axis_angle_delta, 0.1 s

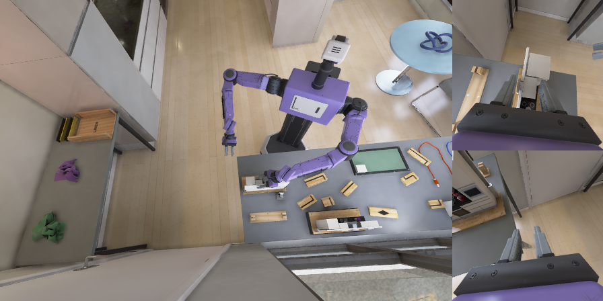R 546 -362 137, 62 22 -75, 33 -94 0, 28. L 665 -99 199, 32 -56 -76, -87 -49 0, 49. Base. Camera 939 -73 1347, -31 -24 -92, -43 90 -9

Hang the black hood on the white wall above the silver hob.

right position: 0.0 0.0 0.0
left position: -0.4 2.4 3.8; rotation: 0.02 0.02 -1.00 0.5
base: 0.0 0.0 0.0
